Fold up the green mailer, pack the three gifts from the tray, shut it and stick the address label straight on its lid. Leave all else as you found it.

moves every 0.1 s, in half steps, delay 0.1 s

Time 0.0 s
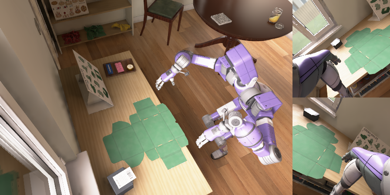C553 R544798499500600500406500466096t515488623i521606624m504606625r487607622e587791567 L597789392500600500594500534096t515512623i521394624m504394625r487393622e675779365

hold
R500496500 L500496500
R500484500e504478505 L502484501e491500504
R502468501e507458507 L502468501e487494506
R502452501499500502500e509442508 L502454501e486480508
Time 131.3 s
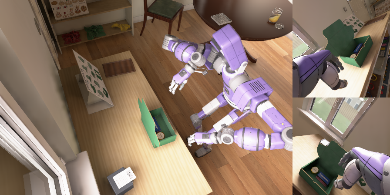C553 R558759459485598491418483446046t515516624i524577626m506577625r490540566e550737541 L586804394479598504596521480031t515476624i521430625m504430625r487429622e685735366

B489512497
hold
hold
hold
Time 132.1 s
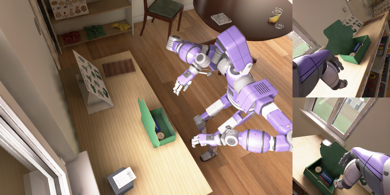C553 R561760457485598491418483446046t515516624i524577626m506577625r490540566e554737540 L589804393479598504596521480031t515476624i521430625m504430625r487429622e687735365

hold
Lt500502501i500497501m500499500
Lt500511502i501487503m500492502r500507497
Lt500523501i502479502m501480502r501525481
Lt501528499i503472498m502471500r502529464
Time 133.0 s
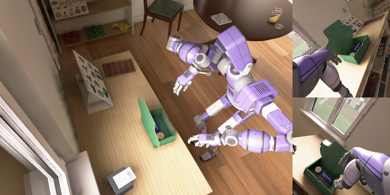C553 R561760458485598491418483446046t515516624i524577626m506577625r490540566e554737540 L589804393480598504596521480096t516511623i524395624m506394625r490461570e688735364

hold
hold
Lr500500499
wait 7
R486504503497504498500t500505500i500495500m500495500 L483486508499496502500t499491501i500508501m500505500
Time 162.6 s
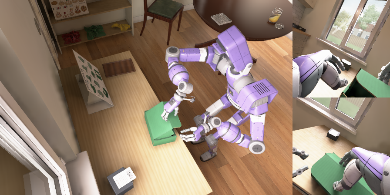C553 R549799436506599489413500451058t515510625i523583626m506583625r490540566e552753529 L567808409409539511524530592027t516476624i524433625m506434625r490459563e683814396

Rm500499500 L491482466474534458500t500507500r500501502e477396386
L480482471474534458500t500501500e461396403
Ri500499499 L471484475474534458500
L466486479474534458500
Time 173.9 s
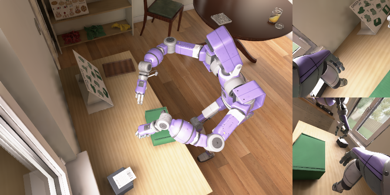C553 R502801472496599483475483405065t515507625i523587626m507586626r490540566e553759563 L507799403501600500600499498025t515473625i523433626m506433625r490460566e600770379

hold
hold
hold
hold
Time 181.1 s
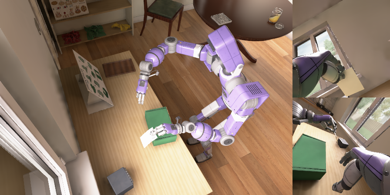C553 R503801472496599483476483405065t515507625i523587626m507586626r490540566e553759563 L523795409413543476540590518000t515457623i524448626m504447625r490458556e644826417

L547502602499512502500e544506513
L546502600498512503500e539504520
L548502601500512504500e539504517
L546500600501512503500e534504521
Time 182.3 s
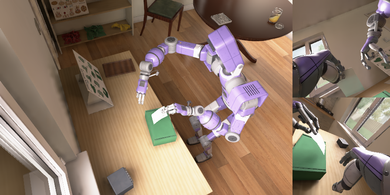C553 R504801471496599485477485404065t515507625i523587626m507586626r490540566e552759562 L539797444409540488539591512000t515457623i524449626m504447625r490457556e656827423

R532510456520486498500 L487542502506496501500e500502507
R532510456520486498500 L490542501506496501500e500502507
R532510456520484498500 L501536503504496500500e508500503
R531508458519486500500 L514530504503498499500
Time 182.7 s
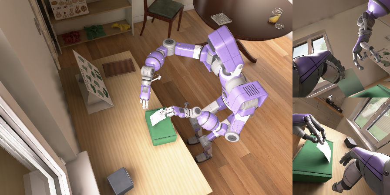C553 R510803464498600497486497401065t515507625i523587626m507586626r490540566e549757555 L537804444409540487538591517000t515457623i524449626m504447625r490457556e656828424

R533512455519486500500 L520530505502500497500
R532514456520486498500 L520530505500500496500t506471485i494520490
R527522460518484497500 L517530503500500496500
R525528464518484497500 L515530502
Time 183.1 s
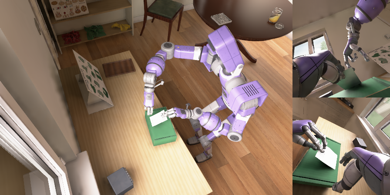C553 R517806455499599511496511401065t515507625i523587626m507586626r490540566e545756543 L541810445410542487539590518000t515457623i524449626m504447625r490457556e660827424

R523536467520486498500 L508520503
R521536471519486500500 L503508502
R512524481
R504508493
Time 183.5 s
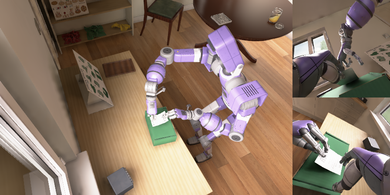C553 R521812449498597524507524403065t515507625i523587626m507586626r490540566e544756531 L542813445410542487540590518000t515457623i524449626m504447625r490457556e663827424

R500500500500500500500
L500500500
hold
hold
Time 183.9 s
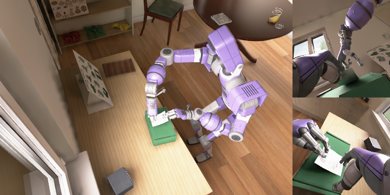C553 R521813449498597524507524403065t515507625i523587626m507586626r490540566e544757529 L542813445410543487540590518000t515457623i524449626m504447625r490457556e663827424

hold
R502514501 Lt506472485i494521489m500516490
R504528500e500506500
R503530502
R500520504 Lt504478490i495516492m498511494
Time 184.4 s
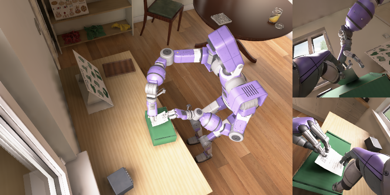C553 R522816449498597524507524403065t515507625i523587626m507586626r490540566e544758530 L542814445410543487540590518000t515457623i524449626m507447625r490457556e663827424

Lt501492497i498505498m499504498
Rm499502500 Lt499500500i499499500m500499500
Ri501500500 Lt500501500i500499500m501499500
Lt500502500i500498500m500498500
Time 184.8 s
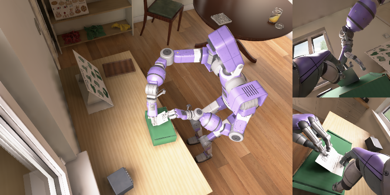C553 R522817449498597523507523403064t515507625i523586625m506586625r490540566e544758530 L542813445410543487540590518000t515458624i524447626m507446625r490457556e663827424

Lt500502500i500498500m500498500
Rm500502500 Lt500506500i499493500m500495500r500501501
Lt500509500i499492500m500494500r500501505
Lt500511500r500503506
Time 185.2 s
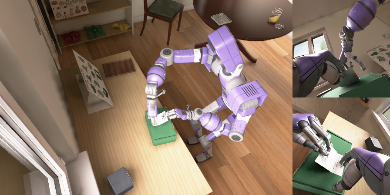C553 R521817449498597523507523403064t515507625i524586625m506586625r490540566e544758530 L542813445410543487540590518005t515462624i524443626m507442625r490457557e663827424

Lt500509501r500502507
Rm500502501 L502502501t500506501r500501505
L512502507
L524502515t501501500r500500502
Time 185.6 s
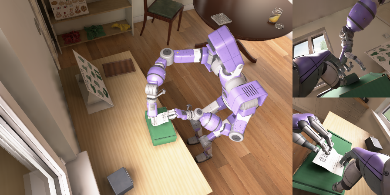C553 R521817449498597523507523403064t515507625i524586625m506586625r490540566e544758530 L543813445410543487540590518019t514472624i523438626m507439625r490460564e663827424

Rm500503501 L531502519t501498500
Ri500501500 L535502515t501500500i500496499m500496500
L547492492t500505500i500490499m500490500
L558482468t500511500i500486500m500485500
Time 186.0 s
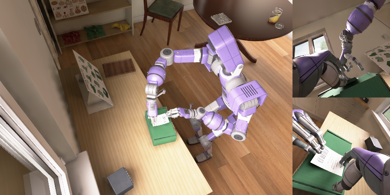C553 R522817449498597522507523403064t515507625i524586625m506586625r490540566e544758530 L550814449410543487540590518022t515473624i523436625m507436625r490460566e670825424

Rm500503501 L549476441t500513500i500486500m500485500
R502510504 L531476423e536470435
R510510506 L518476415e527468427
R522510509m500503501 L516474413e524464428
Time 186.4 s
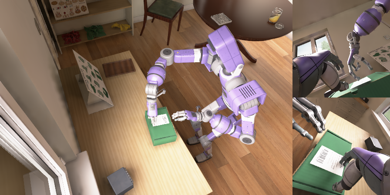C553 R522817449498597522507523403065t515507625i524587625m506586625r490540566e544758531 L559809436410543488540590518050t515486624i523421625m507420625r490460566e679819411

R530512509m501503501 L517476416e525460433
R531512510 L520474416e525454433
R531512510 L518476415e527448434
R530512512 L517476416
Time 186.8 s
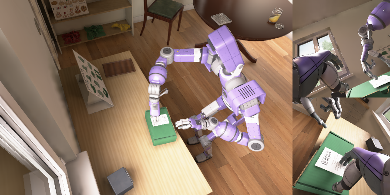C553 R526817450497597522506522403065t515507625i523586625m505587625r490540566e544758533 L562804420410543488540590518052t515487624i523420625m507419625r490460566e683812400

R522512509m501503501 L517474416
L516476421
Ri502501501m501501500 L510486450
L504494479
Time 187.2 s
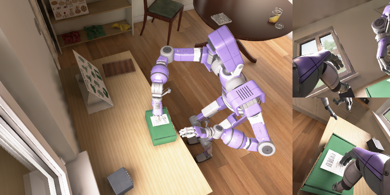C553 R530817451497598522506522403065t515507625i523586625m506588626r490540566e544758535 L566799402410543488540590518052t515487624i523420625m507419625r490460566e690799387

hold
Ri502502500m501500500
hold
R507512504
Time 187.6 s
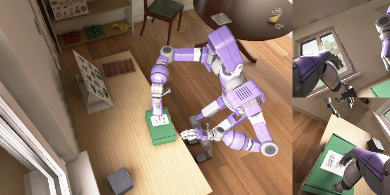C553 R530817451498598522506522403065t515507625i523586626m506588625r490540566e544758535 L566798401410543487540590518052t515487624i523420625m507419625r490460566e690799387

R519512507
R535512512m500500501
R545512514
R547512515
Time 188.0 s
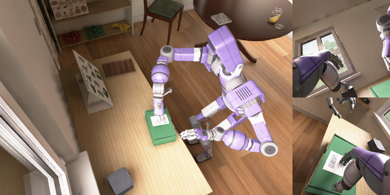C553 R534817452497597522506522403064t515507625i524587626m506586625r490540566e544758538 L566798401410543487540590518052t515487624i523420625m507419625r490460566e690799387

R547512515
R543506515
R529476511m501502500
R508444510501500498500e499466509
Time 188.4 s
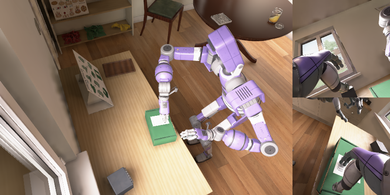C553 R543817455498597523507523403065t515507625i525587626m506586626r490540566e545757541 L566798401410543487540590518052t515487624i523420625m507419625r490460566e690799387

R481428516491506499500i499499500
R461436528478514501500m499499500
R444450541471518501500
R437464548471518501500
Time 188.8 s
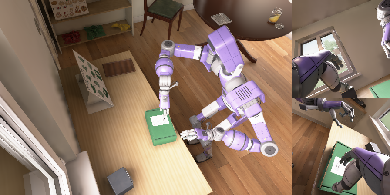C553 R539805458498599516502516401065t515507625i524587626m507587625r490540566e546753547 L566798401410542487540590518052t515487624i523420625m507419625r490460566e690799387

R433470550471518501500
R432470549471518501500
R434472549473518502500
R435474547473518502500e529504549
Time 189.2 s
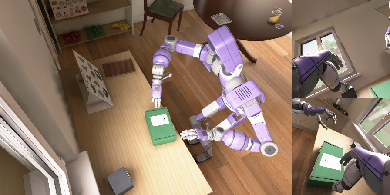C553 R526798467498600495489495401065t515507625i524587626m506587626r490540566e552755563 L566798401410543487540590518052t515487624i523420625m507419625r490460566e690799387

R461484528483510501500
R484494511
R500500500
hold
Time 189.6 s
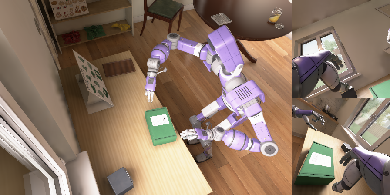C553 R517795473497598483482482403065t515507625i524587626m506587626r490540566e556756570 L566798401410543487540590518052t515487624i523420625m507419625r490460566e690799387

hold
R500500500
hold
hold
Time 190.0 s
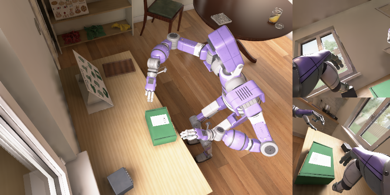C553 R518794473497598483482483403065t515507625i524587626m506587626r490540566e556756570 L566798401410543487540590518052t515487624i523420625m507419625r490460566e690799387

hold
hold
hold
hold
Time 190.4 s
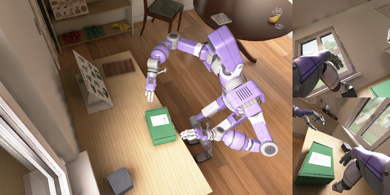C553 R518794473497598483482483403065t515507625i524587626m506587626r490540566e556756569 L566798401410543487540590518052t515487624i523420625m507419625r490460566e690799387

done
